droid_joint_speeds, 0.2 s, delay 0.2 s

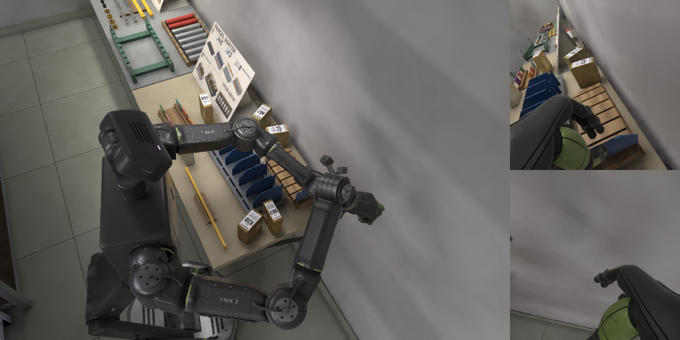R joints 89 24 -59 82 -126 96 -133, 603 -118 375, 0 0 -100, 100 0 0, 96, tips 15 -12 123, 23 106 124, 6 106 125, -10 40 66, -21 39 60. L joints 82 8 -99 59 57 -109 161, 595 163 137, 29 13 -95, 27 -96 -5, 16, tips 15 -32 124, 24 -62 125, 7 -63 126, -10 -40 66, -22 -39 59. Torso joints 444. Base. Camera 202 -584 1326, 13 58 -81, 98 -21 1

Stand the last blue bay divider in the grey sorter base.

[0.00, 0.00, 0.00, 0.00, 0.00, 0.00, 0.00, 0.00, 0.000, 0.000, 0.000, 0.000, 0.000, 0.000, 0.000, 0.000, 0.000, 0.000, 0.000, 0.000, 0.000, 0.000, 0.000, 0.00, 0.01, 0.00, 0.01, 0.00, 0.00, 0.00, 0.84, 0.000, 0.000, 0.000, 0.000, 0.000, 0.000, 0.000, 0.000, 0.000, 0.000, 0.000, 0.000, 0.000, 0.000, 0.000, 0.000, 0.000, 0.000, 0.00]
